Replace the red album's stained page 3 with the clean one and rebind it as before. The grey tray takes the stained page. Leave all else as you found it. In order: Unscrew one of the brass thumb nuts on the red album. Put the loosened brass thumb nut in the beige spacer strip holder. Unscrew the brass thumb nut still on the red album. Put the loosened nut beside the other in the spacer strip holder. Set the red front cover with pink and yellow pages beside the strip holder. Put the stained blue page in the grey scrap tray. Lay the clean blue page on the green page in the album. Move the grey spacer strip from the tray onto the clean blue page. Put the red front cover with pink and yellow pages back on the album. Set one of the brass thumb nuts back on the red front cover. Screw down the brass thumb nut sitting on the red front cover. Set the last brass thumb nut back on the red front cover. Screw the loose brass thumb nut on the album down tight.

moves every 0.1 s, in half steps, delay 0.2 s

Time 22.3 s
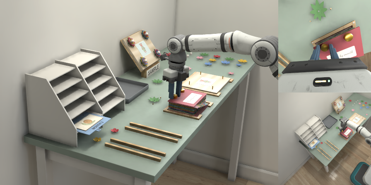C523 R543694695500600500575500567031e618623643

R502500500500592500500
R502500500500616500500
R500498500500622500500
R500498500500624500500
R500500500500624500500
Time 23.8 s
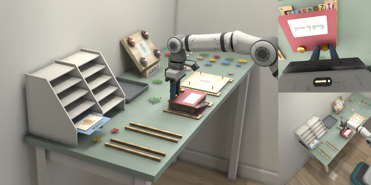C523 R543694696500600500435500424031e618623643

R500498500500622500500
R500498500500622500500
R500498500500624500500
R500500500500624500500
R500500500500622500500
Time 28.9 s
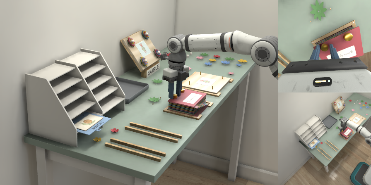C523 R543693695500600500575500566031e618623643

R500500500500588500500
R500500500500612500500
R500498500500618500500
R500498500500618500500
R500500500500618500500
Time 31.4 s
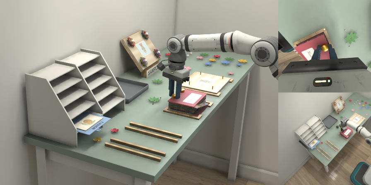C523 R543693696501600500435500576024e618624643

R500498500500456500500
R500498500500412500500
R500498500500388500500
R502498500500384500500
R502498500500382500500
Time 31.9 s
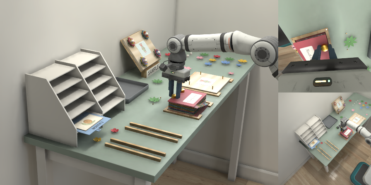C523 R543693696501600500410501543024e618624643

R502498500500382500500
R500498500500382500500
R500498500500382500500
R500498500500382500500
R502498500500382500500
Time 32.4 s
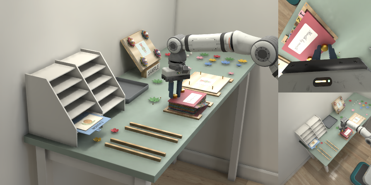C523 R543693696500600500419501441024e618624643

R502498500500382500500
R502498500500382500500
R500498500500382500500
R500498500500382500500
R500498500500380500500
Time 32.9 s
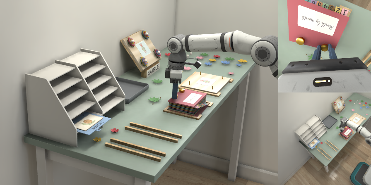C523 R543693695500600500513500401024e618623643

R500498500500380500500
R500498502500382500500
R500498502500382500500
R502500500500382500500
R502500500500382500500
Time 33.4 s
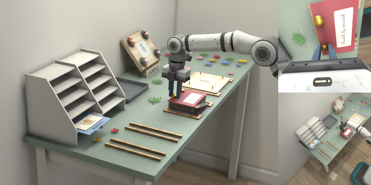C523 R543693695500600500594500465024e618624643

R500500500500382500500
R500498500500388500500
R500494500500426500500
R500486500500470500500
R500482500
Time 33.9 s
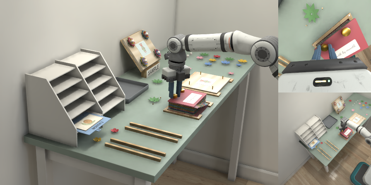C523 R543693695500600500579500562024e618624643

R500484500
R500490500500500500500
hold
R502498500
hold
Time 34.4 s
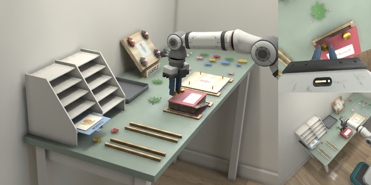C523 R543690696500600500575500567024e618623643

hold
hold
R498500494500506500500
R496498488500516500500
R490498480500530500500
R486498472500546500500
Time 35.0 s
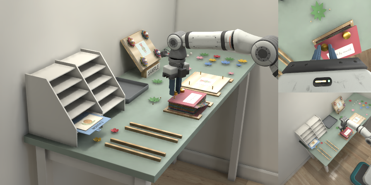C523 R543690694501600500580500560024e618623642

R481500460500564500500
R477500448500578500500
R471498438500594500500
R467500434500604500500
R467504432500610500500
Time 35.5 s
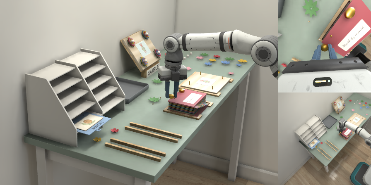C523 R537690683500600500600500506024e616622637

R469510436500612500500
R477526450500608500500
R483544466500600500500
R490550476500584500500
R492544484500570500500
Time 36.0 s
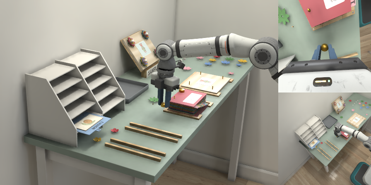C523 R530695669500600500561500421024e613622631

R496536488500550500500
R498530492500534502500
R500524496
R500518500500506500500
R500512500
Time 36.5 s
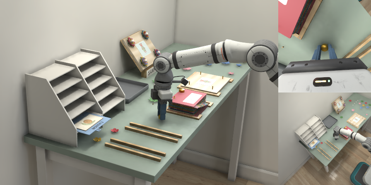C523 R529705666500600500524501403024e611624630

hold
hold
hold
R500500500500500500510
R500500500500500500509
hold
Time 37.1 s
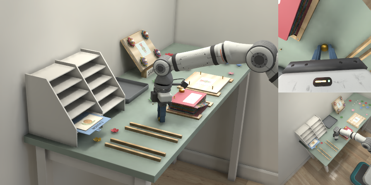C523 R529706666500600500523500403024e610624630

hold
R502496500
R500488500
R500474500
R500452502
R504432504500506500500
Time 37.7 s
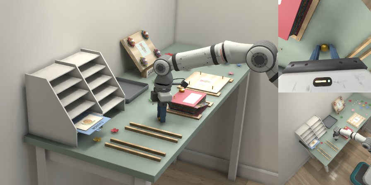C523 R529705666500600500523500403033e611624630

R510426520500528500500
R519434540500554500500
R527458558498578500500
R535482569500594500500
R537494575500602500500
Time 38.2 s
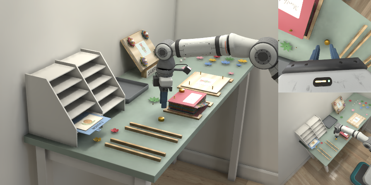C523 R531689672500600500496500400033e614621632

R537494575500604500500
R537494575500606500500
R537494577500606500500
R537496577500604500500
R537496573500602500500
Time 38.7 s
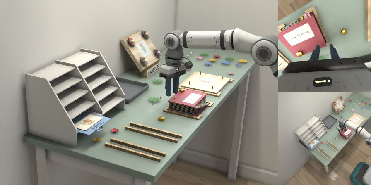C523 R541687691500600500417500444033e619622642

R533496566500592500500
R529494558500580500500
R523496546500564500500
R517496534502550500500
R510498524502534500500
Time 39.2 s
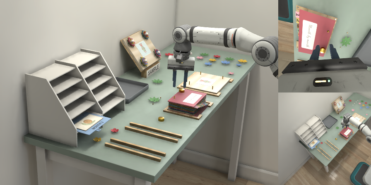C523 R551686710500600500404500528033e621626650

R508500514500520500500
R504500508
R502498502500502500500
hold
hold
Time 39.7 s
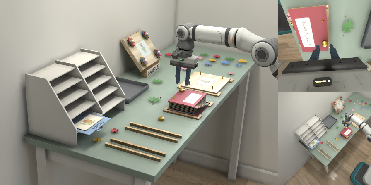C523 R552685713500600500411500545033e622627652

R500508500
R500518500
R500530500
R502536500500502498500
R502532500
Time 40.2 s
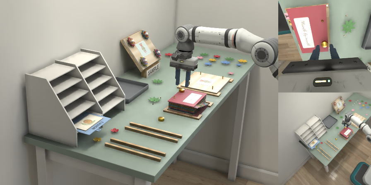C523 R552690713500600500411500545033e622627652

R500524500
hold
hold
R500500500
hold
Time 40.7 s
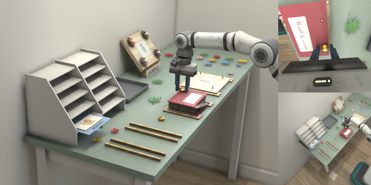C523 R552694713501600500411501546033e621628653

R500500500500500500467
hold
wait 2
R500498500500492500500
R500498500498452500500
R502498500498410502500
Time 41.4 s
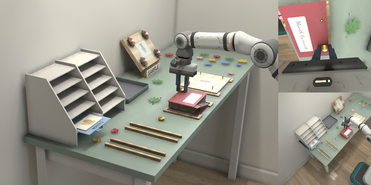C523 R552694713501600500410501544024e621628653

R502498500500388502500
R502498500500384500500
R502498500500384500500
R502498500500384500500
R502498500500384500500
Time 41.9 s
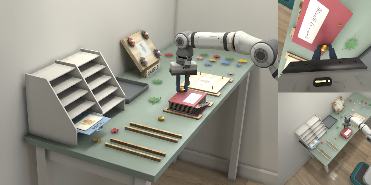C523 R552694713501600500407500463024e621628653

R502498500500384500500
R502498500500384500500
R502498500498384500500
R504498500498384500500
R504498500498384500500
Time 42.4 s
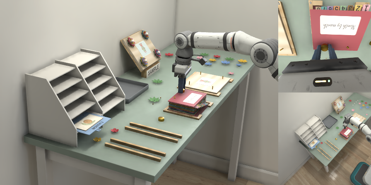C523 R552694713501600500487500401024e621628652

R504498502500384500500
R502498502500382500500
R502498502500382500500
R502498502500384500500
R502498502500384500500
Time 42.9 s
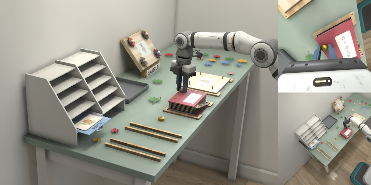C523 R552694713501600500580500440024e621628652

R502498502500384500500
R502498502500384500500
R502498502500392500500
R500498502500432500500
R500498502500474500500
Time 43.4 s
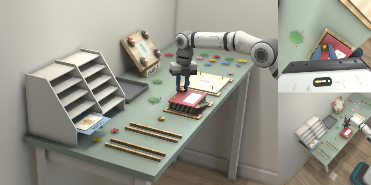C523 R552694713500600500592500540024e621628652

hold
hold
R500498502500500500510
R500498502500500500507
hold
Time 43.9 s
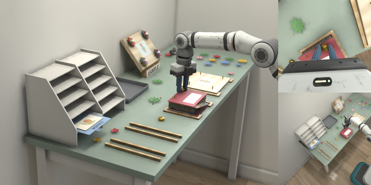C523 R552694713501600500581500559024e621628652

hold
R500500500500510500500
R500500500500550500500
R502500500500596500500
R502500500500618500500
